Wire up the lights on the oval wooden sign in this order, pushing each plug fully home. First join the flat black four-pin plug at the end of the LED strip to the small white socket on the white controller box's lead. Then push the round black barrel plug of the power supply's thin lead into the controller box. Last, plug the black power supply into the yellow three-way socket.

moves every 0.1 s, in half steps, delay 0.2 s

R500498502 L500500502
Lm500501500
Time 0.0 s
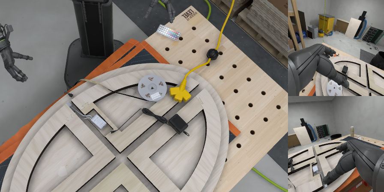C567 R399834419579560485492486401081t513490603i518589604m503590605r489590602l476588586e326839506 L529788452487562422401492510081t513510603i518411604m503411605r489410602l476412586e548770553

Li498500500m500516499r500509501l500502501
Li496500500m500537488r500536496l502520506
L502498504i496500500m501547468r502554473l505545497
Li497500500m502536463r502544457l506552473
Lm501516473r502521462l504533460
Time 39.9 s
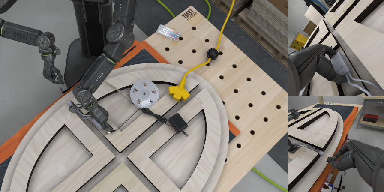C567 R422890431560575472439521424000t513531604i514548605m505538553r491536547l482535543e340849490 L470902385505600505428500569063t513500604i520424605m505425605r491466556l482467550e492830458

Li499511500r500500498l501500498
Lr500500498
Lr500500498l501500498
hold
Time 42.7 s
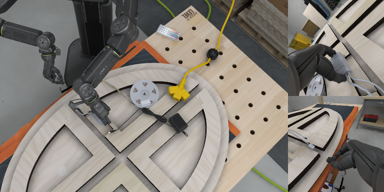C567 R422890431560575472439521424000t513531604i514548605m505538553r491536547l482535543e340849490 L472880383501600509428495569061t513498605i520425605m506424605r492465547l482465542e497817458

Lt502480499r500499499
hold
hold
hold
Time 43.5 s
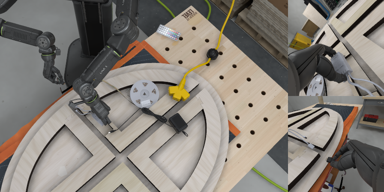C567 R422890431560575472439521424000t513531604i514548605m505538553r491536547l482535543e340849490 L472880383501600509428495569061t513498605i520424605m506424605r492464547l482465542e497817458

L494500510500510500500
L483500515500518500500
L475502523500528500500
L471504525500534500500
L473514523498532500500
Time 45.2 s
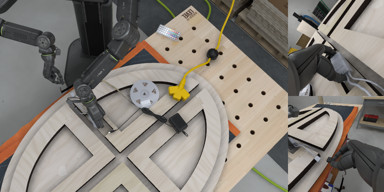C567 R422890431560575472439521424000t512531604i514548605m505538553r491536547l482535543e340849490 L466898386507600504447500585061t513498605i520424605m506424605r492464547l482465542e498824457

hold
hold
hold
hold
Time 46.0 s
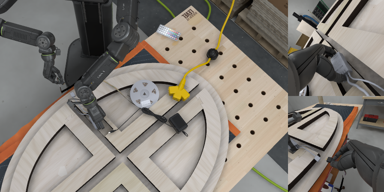C567 R422890431560575472439521424000t513531604i513548605m505538553r491536547l482535543e340849490 L466901386507600504447500585061t513498604i520425605m506424605r492464547l482465542e498828457

Lt500501500i500498500m500499500
Lt500502500i500498500m500498500
Lt500502500i500497500m500497500
Lt500504500i500496500m500496500
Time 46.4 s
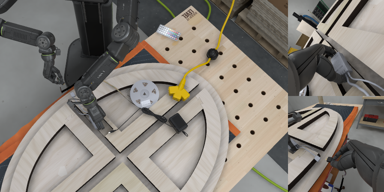C567 R422890431560575472439521424000t513532604i513549605m505538553r491536547l482535543e340849490 L466901386507600504447500585065t513500604i520423605m506423605r492464547l482465542e498828457

Lt500502500r500501503l500501502
Ll500501504
Lr500502506l500501503
Lr500501503l501501505
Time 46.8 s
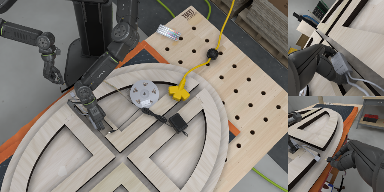C567 R422890431560575472439521424000t513532604i513549605m505538553r491536547l482535543e340849490 L466901386507600504447500585072t513504604i520419605m506419605r492464547l482465543e498828457

hold
Lr500500502
hold
Ll500500501
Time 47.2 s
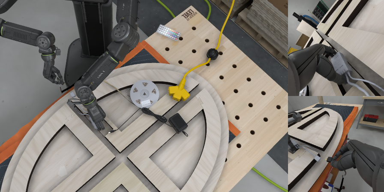C567 R422890431560575472439521424000t513532604i513549605m505538553r491536547l482535543e340849490 L466901386507600504447500585072t513503604i520419605m506419605r492466552l482467548e498828457

Lr500500502l500500501
hold
L502488502
L502474502
L498458508
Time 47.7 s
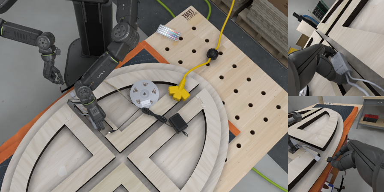C567 R422890431560575472439521424000t513532604i513549605m505538553r491536547l482535543e340849490 L466901386507600504447500585072t513503604i520419605m506419605r492466555l482467550e498828457

L493448514t500498500i500502500m500501500
L489456520500508502500t500492500i500508500m500507500
L489470520498518506500t500487500i500513500m500512500
L489486520498530510500t500487500i500513500m500512500
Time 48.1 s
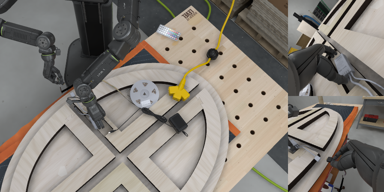C567 R422890431560575472439521424000t513532604i513549605m505538553r491536547l482535543e340849490 L466896387507600504447500585071t513503604i520419605m506419605r492466555l482467550e499824457

L489492520495538512500t500488500i500512500m500512500
Rt502515494i503483493 L489494522495542514500t500499500i500501500m500501500e552482506
L487494525495544514500t500494500i499503500m500503500r500500499l500500499e550480508
L483492529495544514500t500499500i500503500m500503500r500500501l500500501e552486510
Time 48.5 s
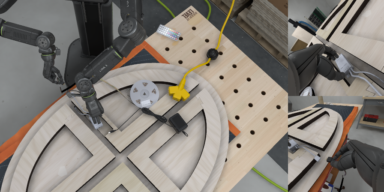C567 R422890431560575472439521424000t513532604i513549605m505538553r491536547l482535543e340849490 L464892389504600502456500590046t513490604i520432605m506431605r492466555l482467550e506820458

L483494529497544514500t500496500i500505500m500505500l500500501e550494510
L483492529497544514500t500499500i500501500m500502500l500500501e548498510
L483494527495546514500t500492499i500503500m500503499r500500499l500500499e545498512
L483494527495546516500t500498500i500501500m500502500r499500500l500500499
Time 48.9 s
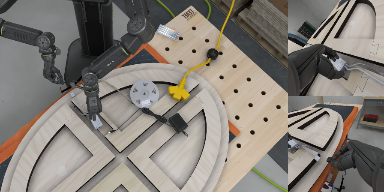C567 R422890431560575472439521424000t513531604i513548605m505538553r491536547l482535543e340849490 L460892393496600499484500599036t513485604i520438605m506436605r492466556l482467550e514817459

L483494529495546516500t500496500i500503500m500503500r500500499
L483494529495544516500t500501500i500499500m500501500r500500501
L483494527495544514500i500499500
L483494527495544514500t500501500i500499500
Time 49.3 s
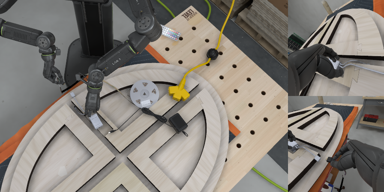C567 R422890431560575472439521424000t513531604i513548605m505538553r491536547l482535543e340849490 L457891398487599499510503599029t513481604i520440605m506439605r492466555l482467550e522817461

L483494527497544514500
L483494527497544514500e510492504
L483494527495546514500r500500499e510496504
L483494527495544514500e510508502
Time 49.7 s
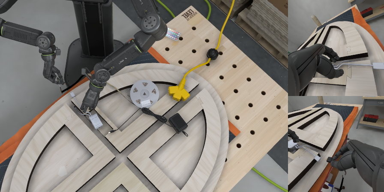C567 R422890431560575472439521424000t513531604i514548605m505538553r491536547l482535543e340849490 L453890402480598500535507593030t513482604i520439605m506439605r492466556l482467550e527818463

L481494527495544516500e516530503
L481494527495544516500
L481494527495544516500
L485496523495546514500
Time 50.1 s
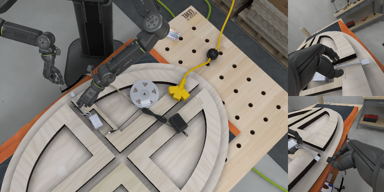C567 R422890431560575472439521424000t513531604i514548605m505538553r491536547l482535543e340849490 L451889406474596504555512583030t513482604i520439605m506439605r492466555l482467550e530818464

L489496520495546514500
L485500521495540514500
L477506529495530512500
L466518536
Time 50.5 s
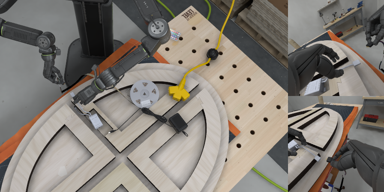C567 R422890431560575472439521424000t513531604i514548605m505538553r491536547l482535543e340849490 L447888410467594510575519564030t513482604i520439605m506439605r492466555l482467550e534831466

L460528540
L466528534
L479516521500502500500
hold
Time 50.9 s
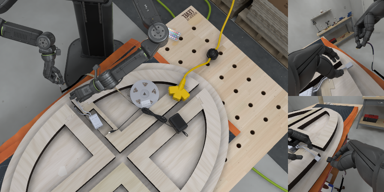C567 R422890431560575472439521424000t513531604i514548605m505538553r491536547l482535543e340849490 L442891415464592513581524553030t513482604i520439605m506439605r492466555l482467550e533838466

hold
hold
L498508504508502504500
L492516506516506509500t500495500i500503500m500502500
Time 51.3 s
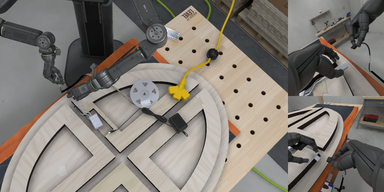C567 R422890431560575472439521424000t513531604i514548605m505538553r491536547l482535543e340849490 L439893417464592513582524552030t513482604i520439605m506439605r492466555l482467550e532839466

L490522506522508511500t500498500i500502500
L490522504522508511500t500495500i500502500
L492520504516506509500t500501500
L494518504e480520497
